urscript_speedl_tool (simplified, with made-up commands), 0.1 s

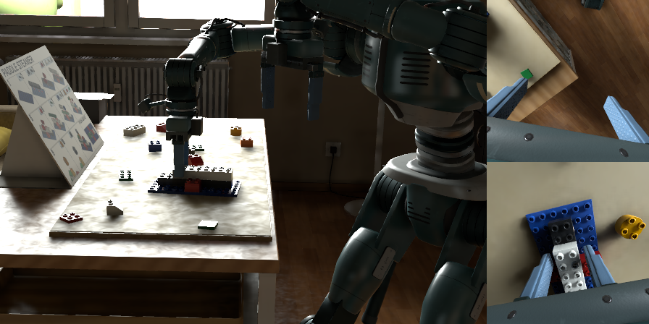R -125 464 1700, 0 100 -1, 10 1 100, 45. L 87 265 1394, 0 100 0, 61 0 -79, 110. Base. Camera 520, 1 25 97, 100 -2 0

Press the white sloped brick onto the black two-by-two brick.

right: speedl(in_tool([0.004, -0.011, -0.085, 0.00, 0.00, 0.00]), a=5)
right: rq_move(150)
left: speedl(in_tool([0.000, 0.000, 0.000, 0.00, 0.00, 0.00]), a=5)
left: rq_move(0)
set_base([0.000, 0.000, 0.00])
